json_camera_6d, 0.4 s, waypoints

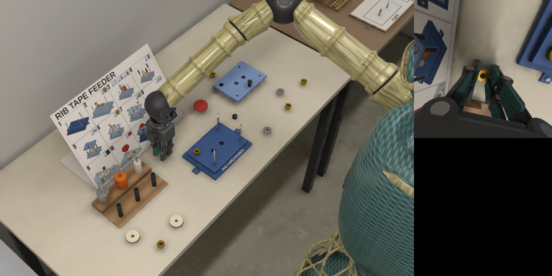R -150 44 1834, -1 63 78, 76 51 -40, 20. Base. Camera 1486, 0 -63 -78
{"arm": {"position": [-0.150, 0.044, 1.834], "rotation": [0.650, -0.587, 0.482, 0.759, 0.511, -0.403], "gripper": 0.020}, "base": [0.000, 0.000, 0.000]}

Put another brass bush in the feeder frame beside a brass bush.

{"arm": {"position": [-0.130, 0.028, 1.815], "rotation": [0.650, -0.587, 0.482, 0.760, 0.512, -0.402], "gripper": 0.010}, "base": [0.000, 0.000, 0.000]}
